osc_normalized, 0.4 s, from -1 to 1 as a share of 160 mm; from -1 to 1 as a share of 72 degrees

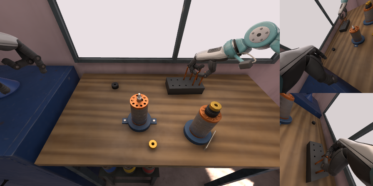R 610 -232 945, 6 7 -100, 58 81 9, 0, tips 17 36 107, 19 54 108, 7 44 74. L 419 289 1078, 0 0 -100, -87 50 0, 48, tips 15 -3 124, 15 -90 125, 6 -44 74. Base. Head 1 46. Camera 189 1 1267, 69 1 -72, 2 -100 0

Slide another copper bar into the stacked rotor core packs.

[0.000, 0.000, 0.000, 0.000, 0.000, 0.000, 1.00, 0.007, 0.018, -0.016, 0.006, -0.017, -0.012, 0.000, 0.000, -0.017, 0.000, 0.000, 0.000, 0.000, 0.000, 0.000, -0.01, 0.000, 0.000, 0.000, 0.000, 0.000, 0.000, 0.000, 0.000, 0.000, 0.000, 0.000, 0.000, 0.000, 0.000]
